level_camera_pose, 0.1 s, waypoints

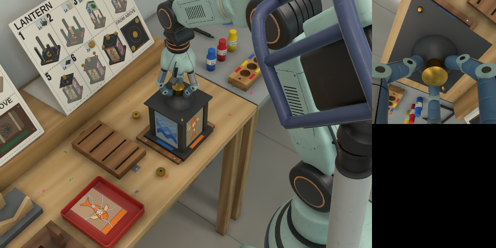R -16 903 938, 0 100 1, -80 0 60, 36, tips 0 -26 147, 22 13 146, -22 13 147. Base. Camera 1099, 0 74 67, 100 0 0
R496726485500600501420500560036t500500500i500500500m500500500 B500500500

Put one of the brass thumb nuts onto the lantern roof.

R496726485500600501420499560043t500496500i503502500m496502500
